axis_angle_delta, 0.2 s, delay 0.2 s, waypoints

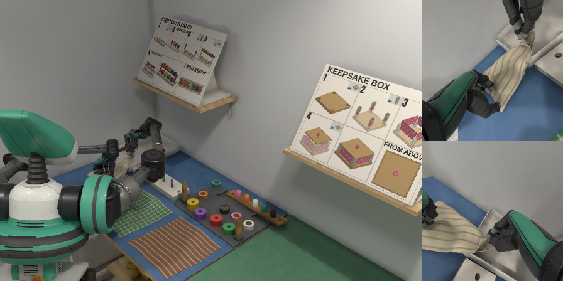R 746 -162 81, -2 20 -98, 64 75 14, 0, tips 13 42 124, 22 48 125, 4 51 125, -12 47 122, -27 49 109. L 592 -96 40, 0 0 -100, -77 -64 0, 28, tips 15 -26 124, 21 -69 125, 4 -71 125, -13 -70 122, -27 -71 109. Base. Camera -1146 -609 1165, 88 3 -47, 4 -100 1

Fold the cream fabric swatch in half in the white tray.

right position: 0.0 0.0 0.0; rotation: 0.77 0.57 -0.29 0.1; thumb: 0.6 3.1 -1.7; index: -0.3 -1.8 -0.9; middle: 0.1 -1.0 -0.5; ring: 0.0 0.1 0.0; little: 0.0 0.1 0.0
left position: 0.5 -0.2 -1.2; rotation: 0.03 -0.28 0.96 1.9; gripper: 2.5; thumb: 0.0 0.0 0.0; index: 0.0 0.1 0.0; middle: 0.0 0.2 0.0; ring: 0.0 0.1 0.0; little: 0.0 0.1 0.0
base: 0.0 0.0 0.0
